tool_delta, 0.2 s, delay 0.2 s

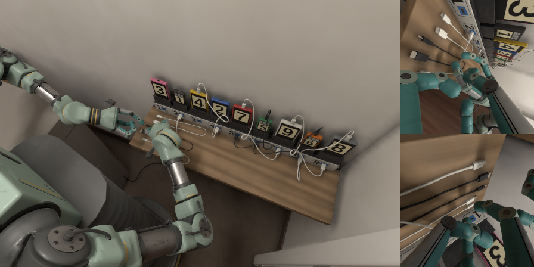R -216 857 488, -31 71 63, -38 -70 60, 31, tips 0 28 103, 18 11 147, -18 10 146. L -277 804 490, 89 45 8, 29 -69 66, 10, tips 0 0 146, 16 -10 108, -17 -10 109. Base. Camera 1705, -4 88 48, 100 5 0

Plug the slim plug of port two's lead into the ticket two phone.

R531497500508528472501t500500500i500500500m500500499 L515470486518505535499i500500501m500500500
